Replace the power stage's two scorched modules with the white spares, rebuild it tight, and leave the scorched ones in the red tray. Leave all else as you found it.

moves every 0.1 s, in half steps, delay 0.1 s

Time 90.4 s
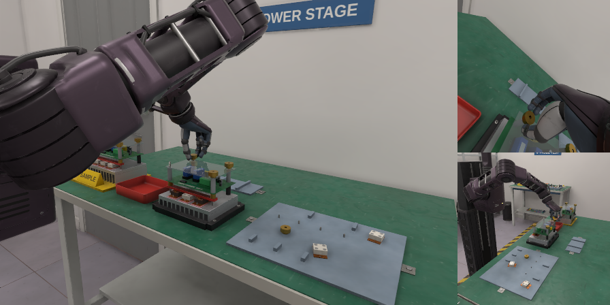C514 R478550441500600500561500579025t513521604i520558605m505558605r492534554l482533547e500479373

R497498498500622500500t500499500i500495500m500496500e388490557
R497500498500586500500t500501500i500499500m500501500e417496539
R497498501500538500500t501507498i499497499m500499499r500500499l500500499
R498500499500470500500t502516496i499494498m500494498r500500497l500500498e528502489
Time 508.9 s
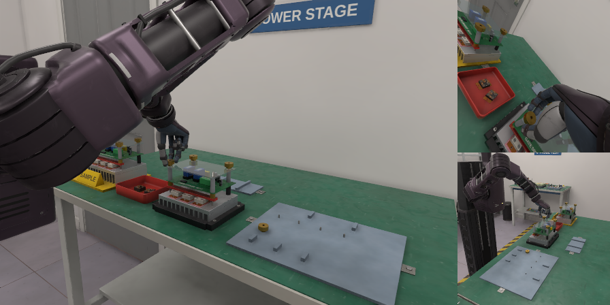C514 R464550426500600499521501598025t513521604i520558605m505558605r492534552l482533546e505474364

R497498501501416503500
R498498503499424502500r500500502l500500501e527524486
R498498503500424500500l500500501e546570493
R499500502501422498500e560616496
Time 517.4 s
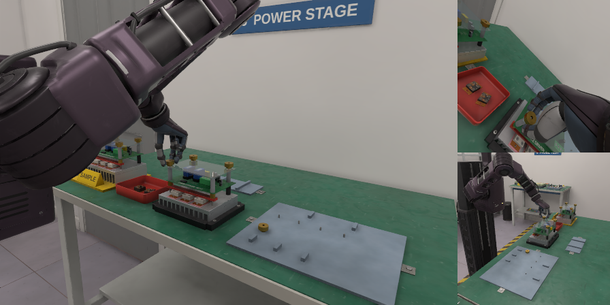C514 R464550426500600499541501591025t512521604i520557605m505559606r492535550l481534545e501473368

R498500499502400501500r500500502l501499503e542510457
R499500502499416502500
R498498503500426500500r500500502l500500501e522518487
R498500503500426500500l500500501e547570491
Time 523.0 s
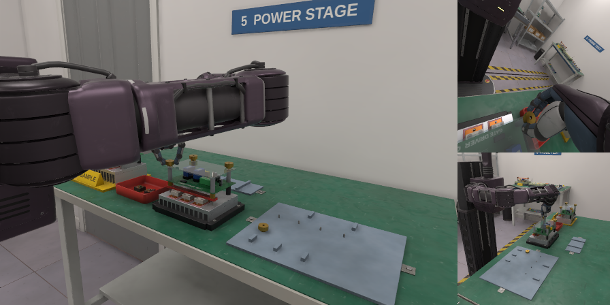C514 R464550426500600500400500493019t513523604i520554605m505555605r492533556l482533550e515507369

R498498499503614499500t503509497i499495498m500495498r500500498l501500498e518418446
R496498500502600501500t504510497i499493498m500494497r500500498l501500498
R496498500500590500500t504513496i499492498m500493497r500500498
R497498498500586500500t503515495i498491497m499493497r500500498l500500498e474430496
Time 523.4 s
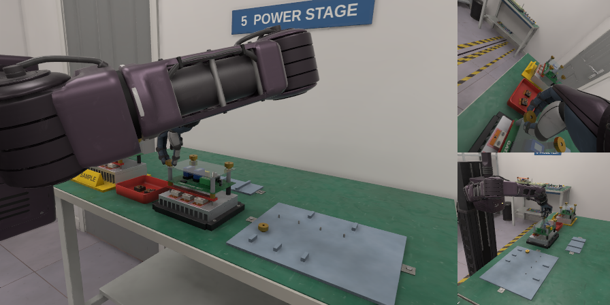C514 R465551426501600500424501565015t512526604i520554605m505553605r492534553l483533548e519493358

R497498498500584500500t504516494m499493497r500500498l500500498e485470505
R497498498500586500500r500500498
R497498501501598498500t504515495r500500498l500500498
R497498501501614498500e451478552
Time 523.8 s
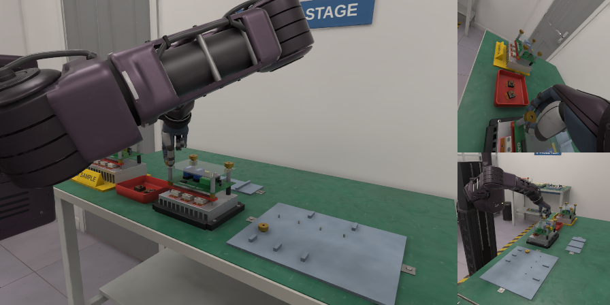C514 R465551426500600499479501598014t512527603i520554605m504552604r492533550l483533545e516485359

R495498501501622498500e422460565
R496498500501626498500e386428567
R497498501499624497500i499490497r499501499l500501500e355414561
R497496501500624496500e366444553
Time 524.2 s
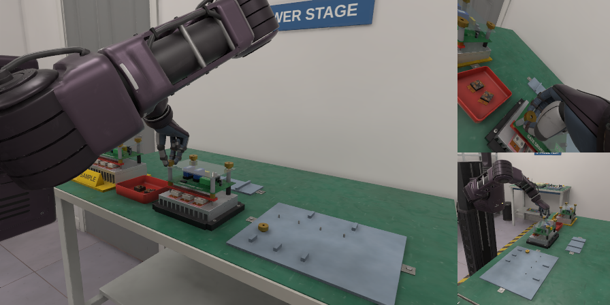C514 R465551426499600499554501584014t513527603i519554605m504552604r492533549l482533544e502477370

R499496502500626496500e395486552
R500498500499622497500e405498543
R498498499500584500500e428494527
R496496500500538500500i498492497r500501499l500501499
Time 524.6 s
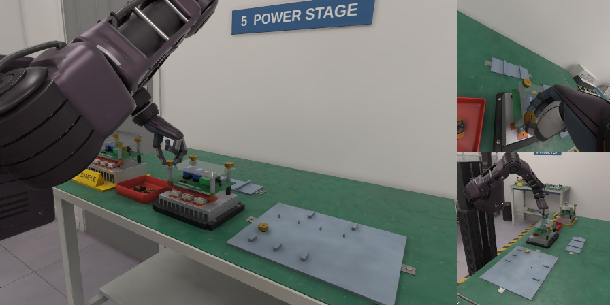C514 R465551426500600500598500517014t513526604i520553605m504551604r491534548l482534544e480471380

hold
R498498499
Rt502513496i499492498m501495498r500501500
Rt501507498i500496499m500497499
R498498499500502500500t500501500i500499500m500499500r500499500
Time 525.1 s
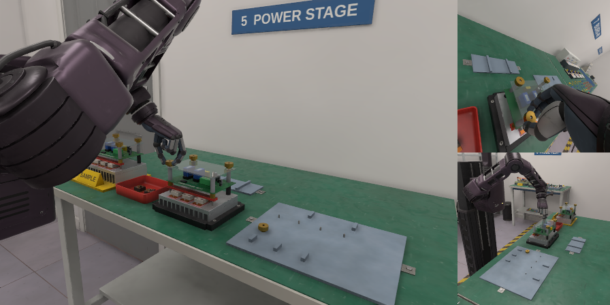C514 R464551426500600500600500501014t513526604i520553605m505552604r491535547l482535543e475470381

R498498499498484499500t500498500i500502500m499502500r500499500e512500495
R498500499498438499500t500497500i499503500m500503500e556508484
R500498500500398500500
R500498500502380501500i500501500e582492451
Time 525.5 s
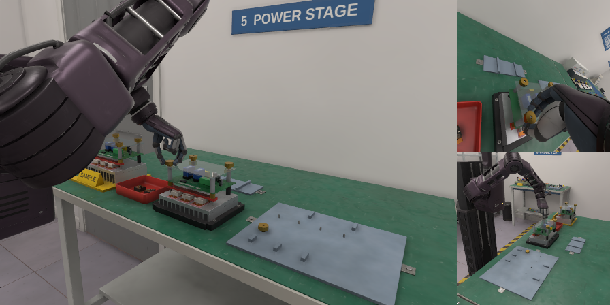C514 R464551426500600499597500525020t513523604i519556605m504555605r492535547l482535543e479470380

R498498499502378501500t500499500m500501500
R495500497500376500500e614536442
R498500496500376500500t500499500m500502500r500500502l500499503e623558438
R503502499500378500500i500501500r500498502
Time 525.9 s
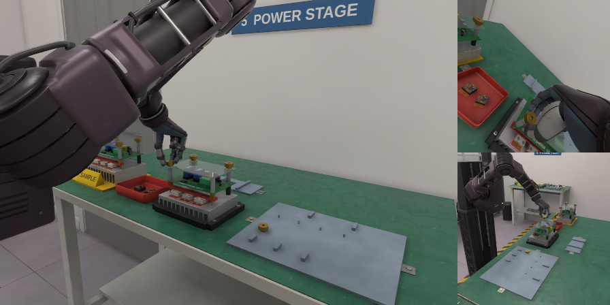C514 R464550426500600499546500589022t513522604i519557605m504556605r492535547l482535543e497471370

R501500498499386502500r500500502l500499503
R497500501499402502500m501501500r500500503l501499503
R497500501499416502500i500501500r500500503l501499503e521508476
R498500503502422501500t500499500r500499503l501499503
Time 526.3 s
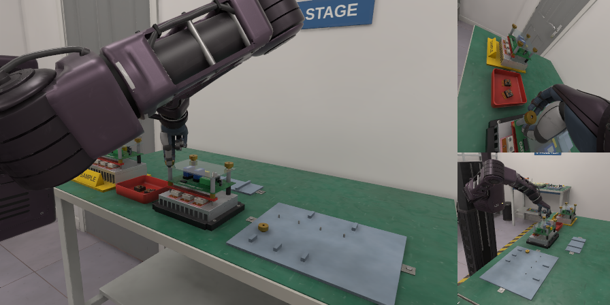C514 R464551426500600499482501598023t513521604i519557605m505557605r492534550l482533546e512479360

R500498504502422501500r500500502e539570493
R499498502502420501500r500500502e548614501
R501500498500414500500l500500501e534624513
R499500497500400500500r500500502
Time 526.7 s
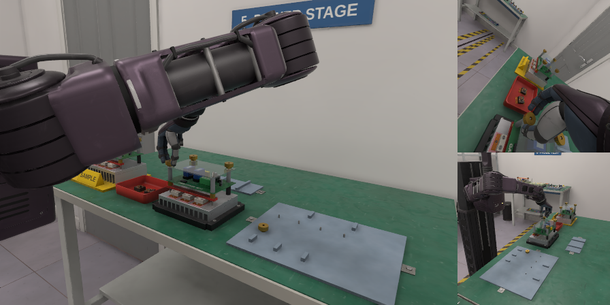C514 R464550426500600499435500576025t513521604i520558605m505558605r492533554l482532549e519491358

R497500498500386500500t500503500i500496500m500496500
R496500500500378500500e459546566
R496500500502386501500i500496500m500496500
R496500500502424501500t500503500i500496500m500497500e460504548
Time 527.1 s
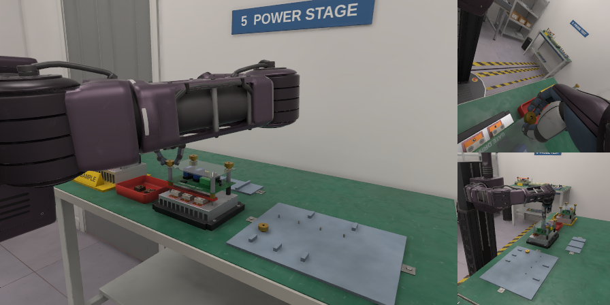C514 R465551426500600499400500504019t513523604i520555605m505555605r492533555l482532550e517507367

R498500499501476498500m500501500
R498500499500542496500t500504500i500499500m500499500
R498500499499592497500t501511497i499496498m500495498r500501498l500501498
R499498497500618500500t501516495i499493497m500492497r500500497l501500498e548454426
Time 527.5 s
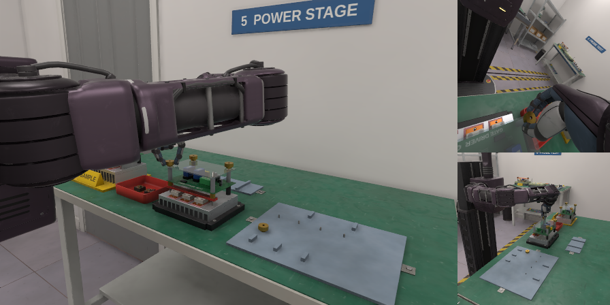C514 R464551426501600500400501500017t512524604i520553605m505554605r492533555l482532550e513507371

R498498499502620501500t502513496i499494498m500494498l501500498
R498498499503608499500t503513495i499492497m499493497r500500498l501500498
R497498501502594501500t503515495i498491497m499492497r500500498l500500498
R497498501500588500500t503516494r500500498l500500498
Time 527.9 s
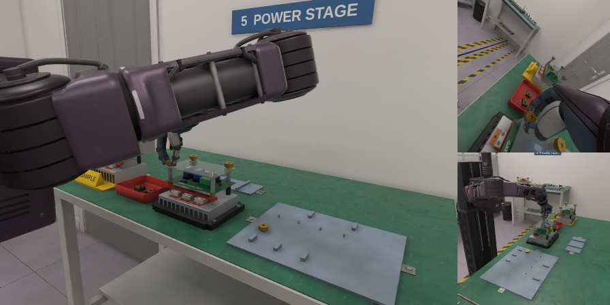C514 R465551426501600500428501569014t513526603i520553605m505553605r492534552l483533547e520496359

R497498498499586502500r500500498l500500498e478444501
R497498498500586500500t502517494i499489497m500491497r500500498e487482511
R497498501500592500500
R497498501500606500500m500490496r500501498l500501498
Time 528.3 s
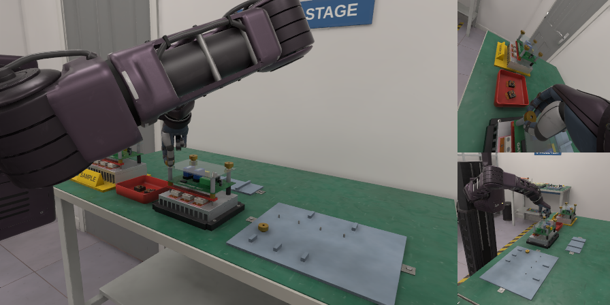C514 R465551426500600499470501595013t513527603i520553605m505553605r492533550l482533545e516485358

R497498501500618500500e438468558
R496498500501622498500e403436566
R496498500501624498500e371416565
R497498501501624498500t503515495i497491497m500493497r499501499l500501499e357424557
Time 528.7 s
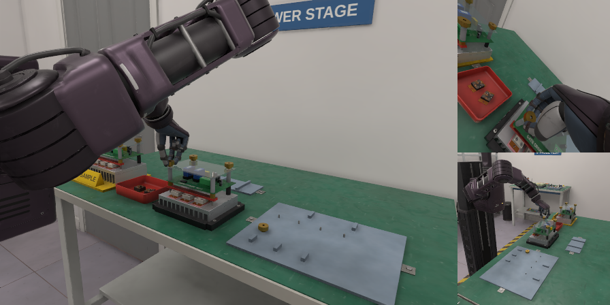C514 R465551426500600499552501586013t513526604i521552605m505552605r492534548l482534543e505479368

R498498499501626498500t503517494i497490496m500492496
R498498499500626500500e402494549
R498498499500608500500t502510497i499494498m500495498e416498536
R498498499500564500500t500502500i500499500m500499500
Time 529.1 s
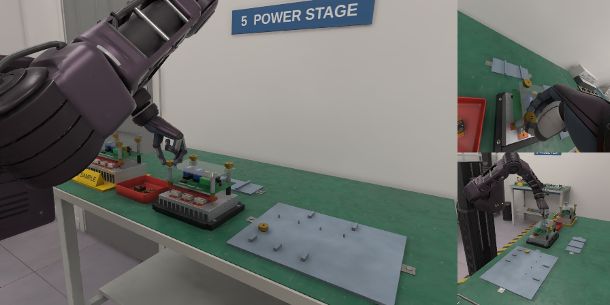C514 R465551426500600500598500518013t512526604i520552605m505552605r491535547l482535542e482471379

R498498499500510500500t500498500i500502500m500502500
R499500497497446501500t501497500i500504500m500503500e549506485
R499498497500400500500t501496500i500504500m500504500
R498498499500378500500
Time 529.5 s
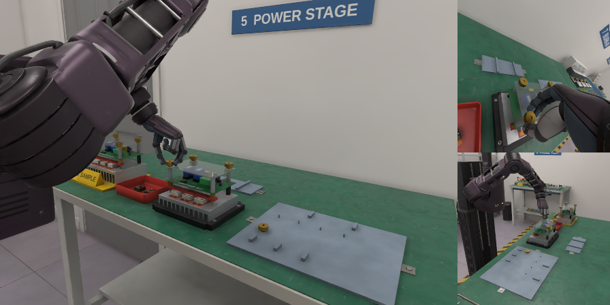C514 R464551426500600499599500513018t512523604i520555605m505554605r491535547l482535542e478470380

R498498499502376501500t500499500m500502500r500500501l500500501
R497500498500376500500t500499500i500501500m500501500r500500503l500500502e612534443
R498500499500376500500m500501500r500499503l500499502e621554437
R500502500500378500500r500499506l501498505
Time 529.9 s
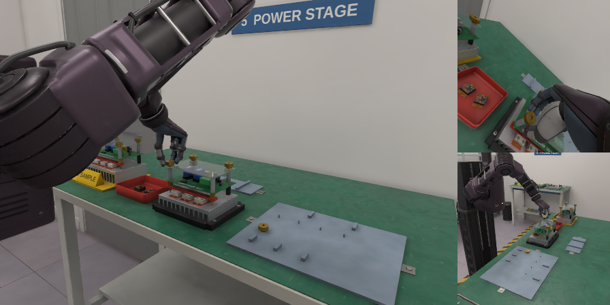C514 R464551426500600499548500588024t512521604i520558605m505558605r491535549l481535544e497471371

R500500500499384502500r500499504l500499503
R498500499499398502500r500500504e544514456
R498498499501414503500l500500501
R499498502502424501500
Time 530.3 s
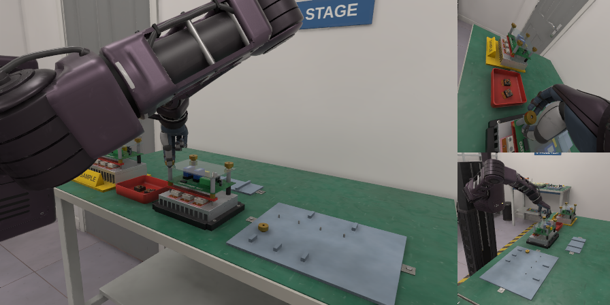C514 R465551426501600499476501597025t512521604i520558605m505558605r491534554l481533547e512479360

R498500503502424501500r500500501l501500501e537566492
R498500503500422500500l501500501e546608501
R500502500500416500500l500500501e538626511
R500500500500404500500l500500501
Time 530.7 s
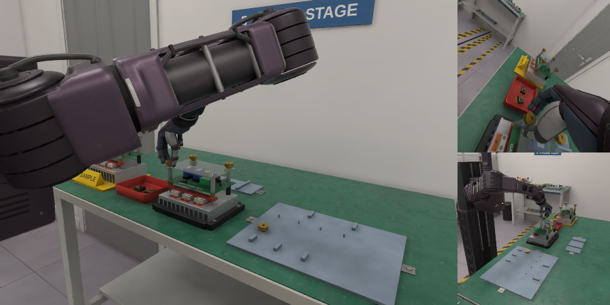C514 R464551426500600499431501573025t512520604i520558605m505558605r491534555l482533549e518490358

R498500499500392500500t500503501i500495500m501495500
R496498500500382500500
R496500500500382500500t500504500i500495500m500495500e447530573
R496500500500416500500t500502500i500499500m500499500
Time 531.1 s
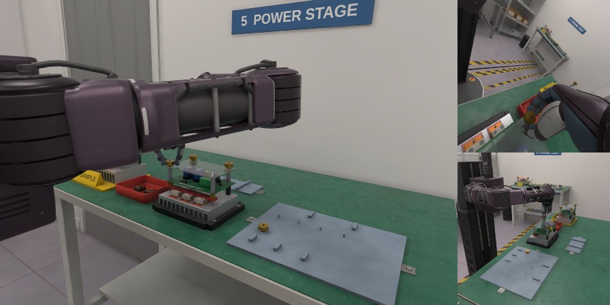C514 R465551426500600499402500518020t512522605i520555605m506555605r491534556l482533549e517507366

Rt501507498i499496499m500497499r500500499
R499500497501530498500t501515495i499493498m500494497r500500497l500500498e517490480
R499500497501584498500t502520493i498491497m499491496l501500498
R499498497501616498500e551456426
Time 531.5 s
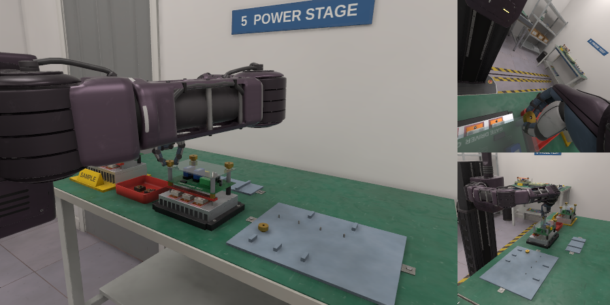C514 R465551426500600500400500497014t512525604i520553605m506552605r491534554l482533548e513508372

R498498499500622500500t503519493i498490496m499490496r500500498l501501498
R497498501500612500500r500500498e516420449
R497498501502598501500r500500498l500500498
R497498501503588499500
